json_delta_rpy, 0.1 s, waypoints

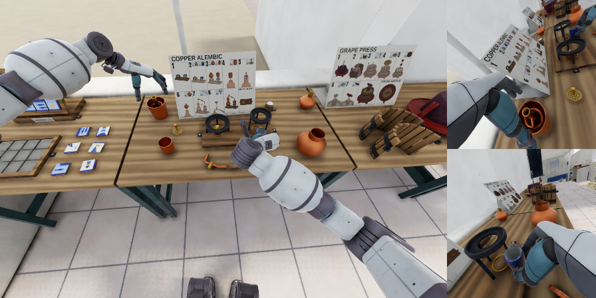R 690 -127 42, 70 12 -70, 16 -99 0, 22, tips 24 28 153, 22 86 155, 9 55 79. L 844 417 140, -1 0 -100, -63 77 1, 112, tips 22 8 154, 33 -124 155, 9 -124 154. Base. Head 5 55. Camera 198 6 624, 58 5 -82, 9 -100 0

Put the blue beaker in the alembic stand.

{"right": {"position": {"x": 1.3, "y": 0.1, "z": -2.7}, "rotation": {"roll": 0.0, "pitch": 0.3, "yaw": 0.1}, "grip": 0.06, "thumb": {"thumb_x": -0.3, "thumb_y": 10.1, "thumb_z": -1.9}, "index": {"index_x": 1.8, "index_y": -9.9, "index_z": -1.5}, "middle": {"middle_x": 0.0, "middle_y": 0.0, "middle_z": -0.1}}, "left": {"position": {"x": 1.0, "y": 0.1, "z": -0.5}, "rotation": {"roll": 0.2, "pitch": -0.1, "yaw": 0.3}, "thumb": {"thumb_x": 0.0, "thumb_y": 0.1, "thumb_z": 0.2}, "index": {"index_x": 0.0, "index_y": -0.5, "index_z": 0.0}, "middle": {"middle_x": 0.0, "middle_y": 0.2, "middle_z": 0.0}}, "base": {"forward": -0.2, "left": 0.0, "turn_left": 0.0}, "head": {"pan": -0.2, "tilt": 0.0}}
